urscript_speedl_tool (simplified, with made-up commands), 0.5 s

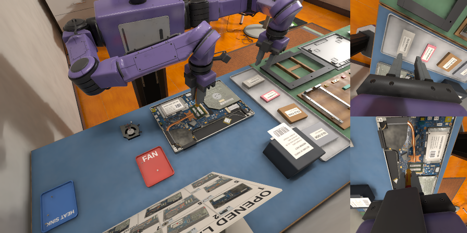R 59 456 442, 0 100 0, -59 0 80, 16. L 345 468 636, 0 100 0, 64 0 -77, 34. Base. Camera 1390, -3 78 62, 100 4 0

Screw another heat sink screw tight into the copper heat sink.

right: speedl(in_tool([0.007, 0.002, -0.011, 0.00, 0.00, 0.00]), a=5)
right: rq_move(254)
left: speedl(in_tool([0.000, 0.000, 0.000, 0.00, 0.00, 0.00]), a=5)
left: rq_move(162)
set_base([0.000, 0.000, 0.000])
